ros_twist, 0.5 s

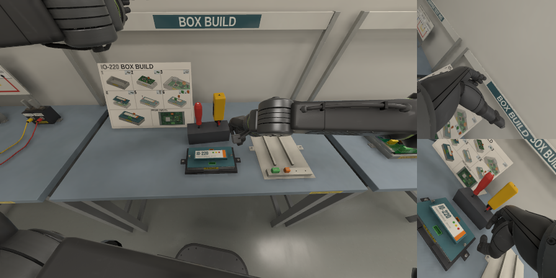R 465 -21 145, 6 3 -100, 88 47 7, 7, tips 15 25 91, 15 54 92, 5 36 62, -8 34 56, -18 33 50. L 543 245 483, 93 -37 -1, -37 -93 4, 81, tips 13 10 103, 18 -89 104, 3 -89 105, -11 -90 102, -24 -88 86. Base. Camera 131 14 498, 66 11 -74, 17 -99 0

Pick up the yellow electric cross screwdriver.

right_twist: {linear: {x: 0.119, y: 0.066, z: 0.232}, angular: {x: -0.03, y: 0.06, z: -0.21}}
right_gripper: {position: 0.008}
right_thumb: {thumb_x: 0.000, thumb_y: 0.000, thumb_z: 0.000}
right_index: {index_x: 0.000, index_y: 0.000, index_z: 0.000}
right_middle: {middle_x: 0.000, middle_y: 0.000, middle_z: 0.000}
right_ring: {ring_x: 0.000, ring_y: 0.000, ring_z: 0.000}
right_little: {little_x: 0.000, little_y: 0.000, little_z: 0.000}
left_twist: {linear: {x: 0.000, y: 0.000, z: 0.000}, angular: {x: 0.00, y: 0.00, z: 0.00}}
left_gripper: {position: 0.081}
left_thumb: {thumb_x: 0.000, thumb_y: 0.000, thumb_z: 0.000}
left_index: {index_x: 0.000, index_y: 0.000, index_z: 0.000}
left_middle: {middle_x: 0.000, middle_y: 0.000, middle_z: 0.000}
left_ring: {ring_x: 0.000, ring_y: 0.000, ring_z: 0.000}
left_little: {little_x: 0.000, little_y: 0.000, little_z: 0.000}
cmd_vel: {linear: {x: 0.000, y: 0.000}, angular: {z: 0.000}}
